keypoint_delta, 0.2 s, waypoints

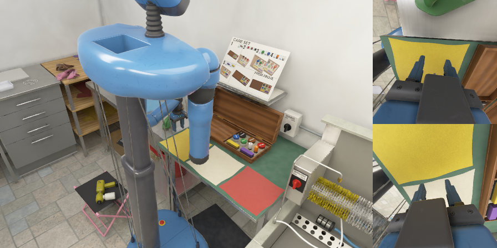R 84 1021 1299, 0 100 1, 80 0 59, 50. L -55 1013 1472, 3 100 3, 82 -4 58, 50. Base. Camera 1949, 0 56 83, 100 0 0

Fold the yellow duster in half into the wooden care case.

R486523515502500494496501502 L495529503490503497497498487 B500500500
